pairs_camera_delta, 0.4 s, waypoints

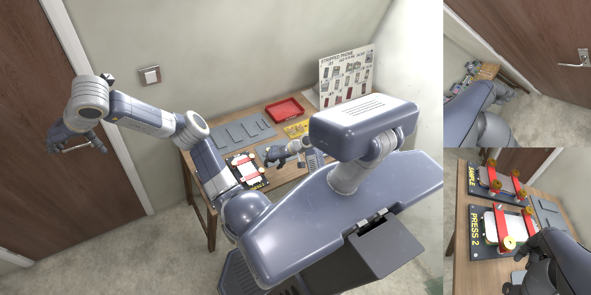R 238 88 1189, -4 60 80, -98 -17 8, 22, tips 15 20 125, 15 72 126, 6 43 74, -10 41 66, -22 39 59. L -370 -3 675, -4 60 80, 98 17 -8, 96, tips 15 12 123, 21 -106 124, 4 -106 125, -13 -107 122, -28 -104 102. Base. Camera 1919, 4 -60 -80

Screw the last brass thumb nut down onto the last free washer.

R: position x=+8 y=-90 z=+77 rotation rx=+0.6 ry=-16.7 rz=-22.0 grip=-1 thumb thumb_x=+0 thumb_y=+0 thumb_z=-1 index index_x=+0 index_y=+1 index_z=+0 middle middle_x=+0 middle_y=+0 middle_z=+0 little little_x=+0 little_y=+0 little_z=+0 | L: position x=+1 y=-1 z=+0 rotation rx=+0.0 ry=-0.1 rz=+0.0 | base forward=+0 left=+0 turn_left=+0.0
